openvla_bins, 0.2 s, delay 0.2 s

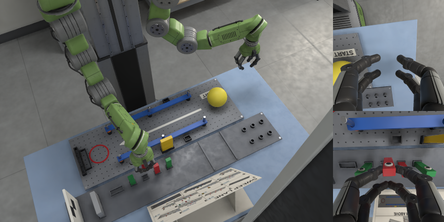R -94 233 1286, 5 53 85, 90 -39 18, 18, tips 18 -16 146, 18 18 146, -18 4 146, -18 -6 145. L 397 -237 1508, 5 52 86, 95 -28 11, 32, tips 18 24 147, 18 -24 146, -18 -24 147, -18 24 146. Base. Camera 1325, -5 -52 -85

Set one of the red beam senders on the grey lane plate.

128 118 140 128 128 128 6 128 128 128 128 128 128 128 128 128 128 128 128 128 128 128 128 128 128 63 128 128 128 128 128 128 128 128 128 128 128 128 128 128 128
